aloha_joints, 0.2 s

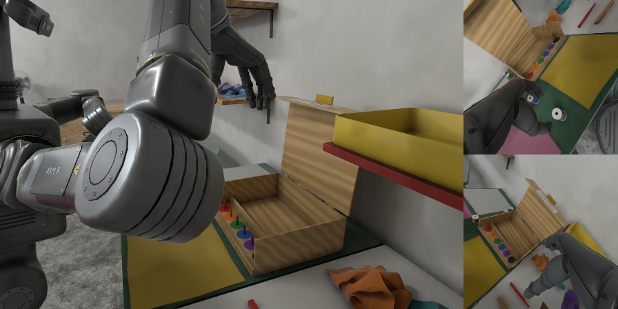R joints 157 77 -95 112 102 -104 37, 346 -366 407, 0 0 -100, 100 0 0, 96, tips 15 -12 123, 21 106 124, 4 106 125, -13 107 122, -28 104 102. L joints 101 38 -93 143 59 -70 67, 319 24 124, 0 0 -100, -70 71 0, 60, tips 15 -10 124, 23 -84 126, 6 -85 125, -10 -40 66, -22 -39 59. Torso joints 218. Base. Camera -12 -754 492, 64 70 -32, 74 -67 -1
[1.768, 0.655, -1.623, 2.489, 1.023, -1.219, 1.162, 0.62, 0.015, -0.010, 0.124, 0.023, -0.084, 0.126, 0.006, -0.085, 0.125, -0.010, -0.040, 0.066, -0.022, -0.039, 0.059, 2.733, 1.345, -1.658, 1.960, 1.775, -1.818, 0.637, 1.00, 0.015, -0.012, 0.123, 0.021, 0.106, 0.124, 0.004, 0.106, 0.125, -0.013, 0.107, 0.122, -0.028, 0.104, 0.102, 0.218, 0.000, 0.000, 0.000]

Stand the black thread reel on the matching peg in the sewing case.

[1.744, 0.653, -1.640, 2.490, 0.985, -1.218, 1.168, 0.58, 0.015, -0.013, 0.124, 0.023, -0.081, 0.126, 0.006, -0.082, 0.125, -0.010, -0.040, 0.066, -0.022, -0.039, 0.059, 2.733, 1.345, -1.658, 1.960, 1.774, -1.818, 0.637, 1.00, 0.015, -0.012, 0.123, 0.021, 0.106, 0.124, 0.004, 0.106, 0.125, -0.013, 0.107, 0.122, -0.028, 0.104, 0.102, 0.218, 0.000, 0.000, 0.000]
